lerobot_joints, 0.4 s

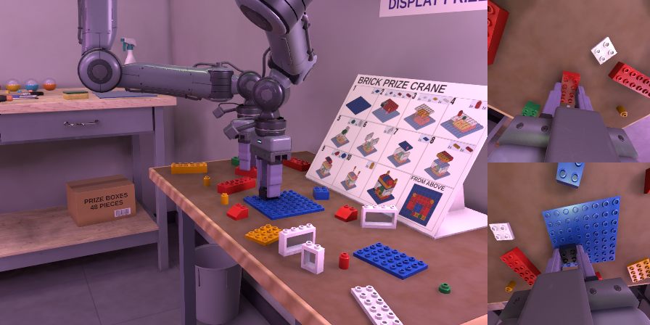R joints 53 2 -95 69 -69 -32 136, 374 40 31, 0 0 -100, 28 -96 0, 30. L joints -10 0 4 99 -12 -89 -34, 371 255 31, 0 0 -100, -67 -75 0, 30. Torso joints 571. Base. Camera 148 -866 332, 18 95 -25, 98 -18 1
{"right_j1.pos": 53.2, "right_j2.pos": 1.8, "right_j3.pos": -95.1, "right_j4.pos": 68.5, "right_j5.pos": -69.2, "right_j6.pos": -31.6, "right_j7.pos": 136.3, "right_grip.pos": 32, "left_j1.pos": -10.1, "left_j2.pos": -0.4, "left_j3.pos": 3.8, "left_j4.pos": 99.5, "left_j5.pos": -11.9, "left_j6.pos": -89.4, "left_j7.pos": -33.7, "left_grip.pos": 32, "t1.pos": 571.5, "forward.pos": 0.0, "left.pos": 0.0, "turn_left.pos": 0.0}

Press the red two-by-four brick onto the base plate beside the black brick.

{"right_j1.pos": 52.8, "right_j2.pos": 1.6, "right_j3.pos": -95.5, "right_j4.pos": 67.0, "right_j5.pos": -67.8, "right_j6.pos": -31.4, "right_j7.pos": 134.8, "right_grip.pos": 24, "left_j1.pos": -10.1, "left_j2.pos": -0.3, "left_j3.pos": 3.8, "left_j4.pos": 99.5, "left_j5.pos": -11.9, "left_j6.pos": -89.5, "left_j7.pos": -33.8, "left_grip.pos": 18, "t1.pos": 571.3, "forward.pos": 0.0, "left.pos": 0.0, "turn_left.pos": 0.0}
